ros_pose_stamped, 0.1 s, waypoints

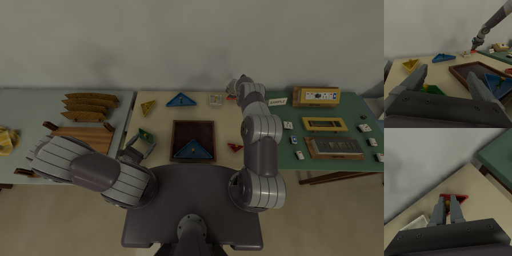R 697 -276 76, 51 -28 -81, -47 -88 0, 15. L 315 254 126, 87 -48 -7, -49 -87 -10, 94. Base. Camera 9 2 832, 48 1 -88, 2 -100 0
right_pose: {position: {x: 0.6967, y: -0.2756, z: 0.0757}, orientation: {x: 0.923, y: -0.233, z: 0.297, w: 0.075}}
right_gripper: {position: 0.0149}
left_pose: {position: {x: 0.3151, y: 0.2541, z: 0.1255}, orientation: {x: 0.699, y: -0.217, z: 0.667, w: 0.139}}
left_gripper: {position: 0.0940}
base: {forward: 0.0000, left: 0.0000, turn_left: 0.000}

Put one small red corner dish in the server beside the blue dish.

right_pose: {position: {x: 0.6542, y: -0.2555, z: 0.1263}, orientation: {x: 0.941, y: -0.149, z: 0.300, w: 0.049}}
right_gripper: {position: 0.0000}
left_pose: {position: {x: 0.3141, y: 0.2544, z: 0.1255}, orientation: {x: 0.698, y: -0.218, z: 0.668, w: 0.139}}
base: {forward: 0.0002, left: 0.0001, turn_left: 0.000}
